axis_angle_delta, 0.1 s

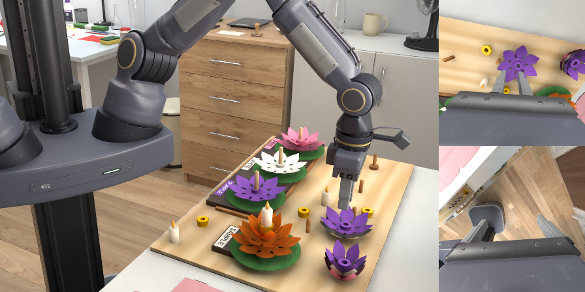R 395 -392 283, 0 0 -100, 0 -100 0, 110. L 492 443 77, -1 0 -100, 60 -80 0, 26. Base. Camera 1106 -193 585, -79 44 -42, 49 87 0

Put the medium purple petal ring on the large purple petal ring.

right position: 0.0 0.0 0.0
left position: 1.6 -0.6 -0.7; rotation: -0.04 -0.98 0.20 0.3
base: 0.0 0.0 0.0
